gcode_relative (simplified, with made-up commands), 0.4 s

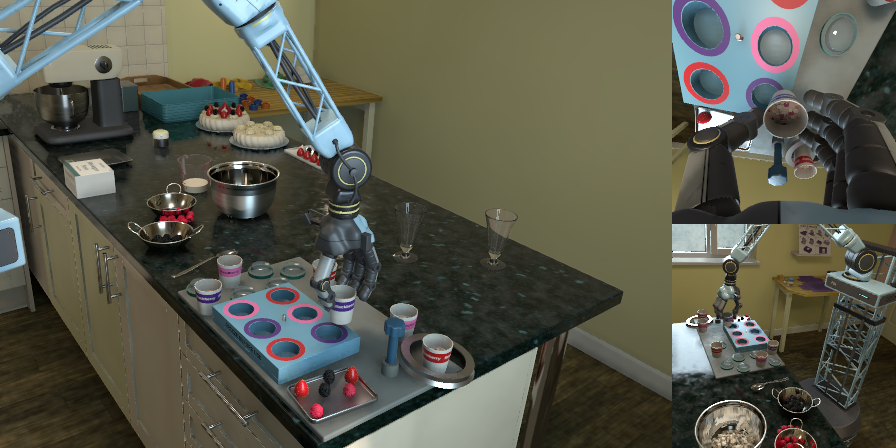R 684 -344 133, 4 -1 -100, 100 -6 4, 52, tips 0 -37 176, 30 34 178, 0 39 178, -30 34 178. Camera -228 -998 782, 73 55 -41, 61 -79 5

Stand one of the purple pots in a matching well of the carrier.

G91 G1 X-25.4 Y-1.0 Z-5.1 A0.3 B-0.2 C-1.4 S37.8
M100 (thumb) 0.0 -2.6 0.7
M100 (index) 0.0 1.1 0.0
M100 (middle) 0.0 1.9 0.0
M100 (ring) 0.0 1.1 0.0
